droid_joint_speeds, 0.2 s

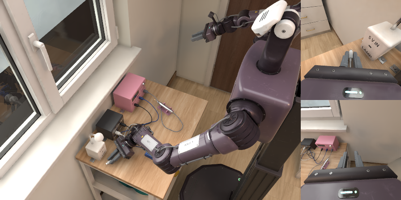R joints 68 121 -90 129 -12 -1 -94, 440 -437 338, 81 13 -57, 16 -99 0, 22. L joints 44 20 -85 54 -8 -78 -49, 587 270 17, 45 69 -56, 84 -55 0, 14. Torso joints 821. Base. Camera 107 792 1309, 28 -57 -77, -90 -43 -1

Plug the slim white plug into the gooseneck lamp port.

[0.00, 0.00, 0.00, 0.00, 0.00, 0.00, 0.00, 0.80, 0.00, 0.00, 0.00, 0.00, 0.00, 0.00, 0.00, 1.00, 0.000, 0.000, 0.000, 0.00]
